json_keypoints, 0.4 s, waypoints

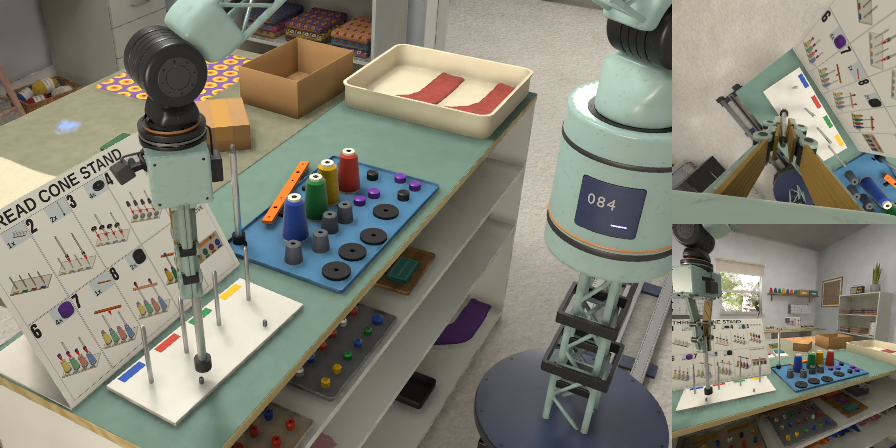R 875 -461 216, 0 0 -100, -69 -73 0, 12. Base. Camera 1592 202 931, -73 -42 -54, -50 87 1
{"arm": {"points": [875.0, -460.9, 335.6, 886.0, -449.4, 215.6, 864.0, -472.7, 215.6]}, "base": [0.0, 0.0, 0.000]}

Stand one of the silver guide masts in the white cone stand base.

{"arm": {"points": [880.3, -460.5, 331.8, 887.3, -453.3, 211.8, 873.3, -468.1, 211.8]}, "base": [0.1, 0.0, 0.000]}
